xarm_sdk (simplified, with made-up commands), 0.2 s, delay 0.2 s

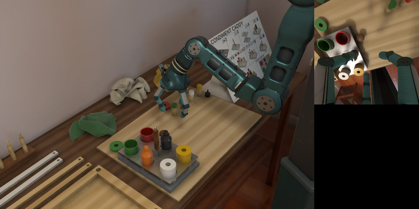R 341 230 181, 0 0 -100, -38 -92 0, 69, tips 0 -43 152, 37 22 152, -37 21 152. Base. Camera -532 614 887, 76 -28 -59, -37 -93 -5
arm.set_servo_cartesian([340.9, 230.2, 180.9, -179.9, -0.2, -22.6])
arm.set_gripper_position(400)
arm.move_thumb(0.0, -43.0, 151.9)
arm.move_index(37.4, 21.6, 152.2)
arm.move_middle(-37.2, 21.5, 151.8)
base.move(0.0, 0.0, 0.0)

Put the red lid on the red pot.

arm.set_servo_cartesian([432.7, 211.4, 216.1, -180.0, -0.3, -31.2])
arm.set_gripper_position(402)
arm.move_thumb(0.0, -43.0, 152.8)
arm.move_index(38.0, 21.8, 152.2)
arm.move_middle(-37.2, 21.5, 152.8)
base.move(-0.2, 0.0, 0.0)
